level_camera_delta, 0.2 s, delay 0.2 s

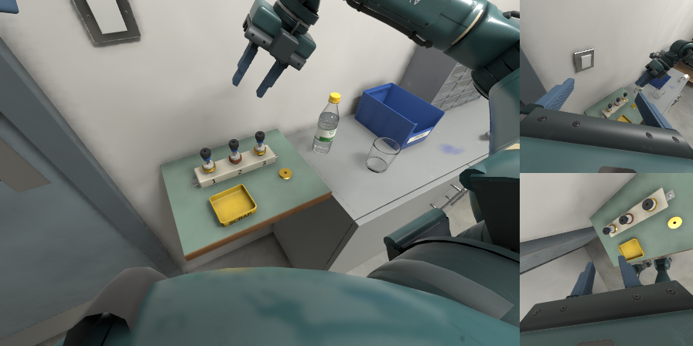R -19 211 408, -53 85 -1, 84 53 13, 42. L -266 35 242, 29 33 90, 94 10 -34, 110. Base. Head -27 49. Camera 511, 0 75 66, 100 0 0

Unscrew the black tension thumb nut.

R481531518485528485500 L500500500 B500500500
